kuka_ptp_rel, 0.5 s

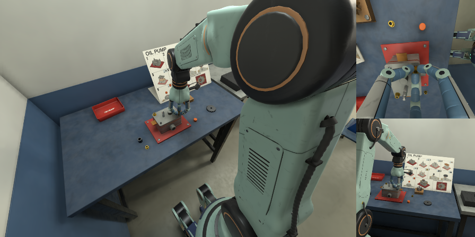R joints 11 4 106 3 58 -158, 408 -73 103, 1 1 -100, -82 57 0, 9, tips 0 -12 146, 10 6 146, -12 6 147. Torso joints 157. Camera 47 168 554, 55 -36 -76, -55 -84 0

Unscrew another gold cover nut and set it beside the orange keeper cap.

PTP_REL {A1 3.68, A2 0.45, A3 -3.95, A4 0.72, A5 3.72, A6 23.11}
GRIP(0.0)
SET_index({index_x -0.5, index_y -1.2, index_z -0.8})
SET_middle({middle_x 0.5, middle_y -1.2, middle_z -1.0})
